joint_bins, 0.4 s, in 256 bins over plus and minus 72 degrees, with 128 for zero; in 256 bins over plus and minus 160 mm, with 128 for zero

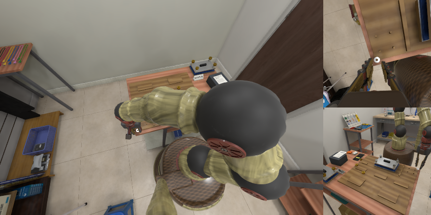R joints -49 -20 50 108 0 42 59, 284 288 44, 0 0 -100, -17 -99 0, 28. Torso joints 110. Camera 36 180 763, 46 -10 -88, -21 -98 0

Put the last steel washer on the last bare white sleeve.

128 129 128 128 128 127 131 54 128
